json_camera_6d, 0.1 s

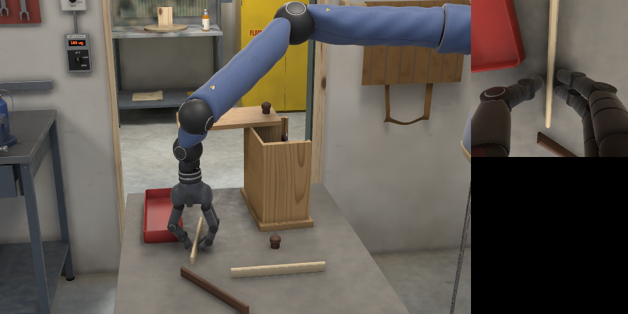R -108 227 1647, 5 94 33, 100 -3 -8, 20, tips 0 -22 176, 15 21 179, -15 20 178. Base. Camera 797, -1 -94 -34
{"arm": {"position": [-0.108, 0.227, 1.647], "rotation": [0.065, -0.334, 0.940, 0.996, -0.028, -0.079], "gripper": 0.020, "thumb": [0.000, -0.022, 0.176], "index": [0.015, 0.021, 0.179], "middle": [-0.015, 0.020, 0.178]}, "base": [0.000, 0.000, 0.000]}

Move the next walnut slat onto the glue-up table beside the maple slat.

{"arm": {"position": [-0.108, 0.227, 1.647], "rotation": [0.065, -0.334, 0.940, 0.996, -0.029, -0.080], "gripper": 0.024, "thumb": [0.000, -0.024, 0.176], "index": [0.015, 0.022, 0.178], "middle": [-0.015, 0.021, 0.178]}, "base": [0.000, 0.000, 0.000]}
